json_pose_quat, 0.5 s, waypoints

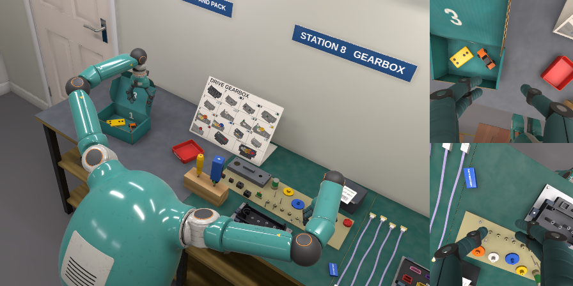R 453 -507 131, 2 0 -100, -48 88 -1, 46, tips 0 -32 146, 12 31 147, -12 31 146. L 525 441 212, 1 0 -100, 25 -97 0, 65, tips 0 42 145, 12 -41 146, -12 -40 147. Base. Camera -579 -638 1273, 66 39 -64, 57 -82 9
{"right": {"position": [0.453, -0.507, 0.131], "rotation": [0.011, -0.246, 0.969, -0.003], "gripper": 0.046, "thumb": [0.000, -0.032, 0.146], "index": [0.012, 0.031, 0.147], "middle": [-0.012, 0.031, 0.146]}, "left": {"position": [0.525, 0.441, 0.212], "rotation": [0.002, 0.992, 0.126, 0.002], "gripper": 0.065, "thumb": [0.000, 0.042, 0.145], "index": [0.012, -0.041, 0.146], "middle": [-0.012, -0.040, 0.147]}, "base": [0.000, 0.000, 0.000]}

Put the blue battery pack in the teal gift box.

{"right": {"position": [0.404, -0.639, 0.098], "rotation": [0.000, -0.242, 0.970, -0.003], "middle": [-0.012, 0.031, 0.147]}, "left": {"middle": [-0.012, -0.041, 0.147]}}
